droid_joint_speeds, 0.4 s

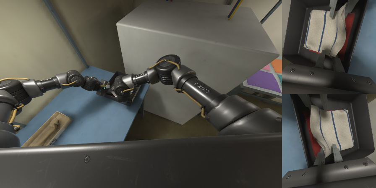R joints 77 -14 -113 81 -68 -41 116, 511 92 43, 53 7 -84, 80 -37 47, 24. L joints 68 44 -94 96 -40 -12 13, 561 206 43, 30 -43 -85, -81 36 -47, 24. Torso joints 838. Base. Head -3 57. Camera 120 -3 671, 54 -3 -84, -5 -100 0

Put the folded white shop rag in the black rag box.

[0.06, 0.03, 0.08, 0.08, -0.08, 0.03, 0.05, 0.79, 0.06, 0.02, 0.03, 0.06, -0.09, 0.01, 0.07, 0.78, 0.000, 0.000, 0.000, 0.000, 0.00, 0.00]
